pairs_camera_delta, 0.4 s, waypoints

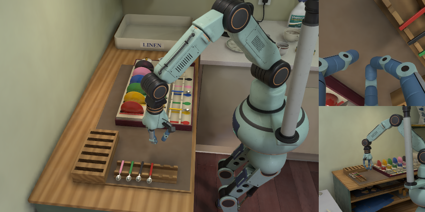R -14 129 1179, 1 77 64, -98 13 -15, 14, tips 0 -30 147, 6 2 145, -7 3 147. Base. Camera 940, 0 -78 -63

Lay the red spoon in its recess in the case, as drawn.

position x=-23 y=+78 z=-51 rotation rx=+0.0 ry=+12.6 rz=+10.8 grip=-3 index index_x=-2 index_y=+0 index_z=-1 middle middle_x=+2 middle_y=+0 middle_z=-2 | base forward=+0 left=+0 turn_left=+0.0
